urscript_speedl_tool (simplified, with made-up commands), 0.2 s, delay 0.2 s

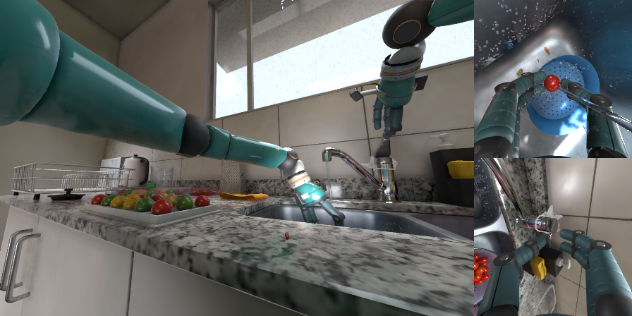R 402 -145 410, 40 57 72, 28 -82 49, 21, tips 0 -20 145, 12 19 147, -12 19 147. L 249 136 435, 41 89 -21, 31 -35 -88, 21, tips 0 20 145, 12 -18 147, -12 -19 147. Base. Head 29 -9. Camera 227, 0 -15 99, 100 0 0

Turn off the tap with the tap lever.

right: speedl(in_tool([0.001, -0.015, 0.069, -0.03, -0.01, -0.01]), a=5)
right: rq_move(211)
right: set_thumb([0.000, 0.000, 0.000])
right: set_index([0.000, 0.000, 0.000])
right: set_middle([0.000, 0.000, 0.000])
left: speedl(in_tool([-0.085, 0.001, -0.201, 0.19, -0.01, -0.47]), a=5)
left: rq_move(242)
left: set_thumb([0.000, 0.000, 0.000])
left: set_index([0.000, 0.000, 0.000])
left: set_middle([0.000, 0.000, 0.000])
set_base([0.000, 0.000, 0.00])
set_head([0.00, 0.00])
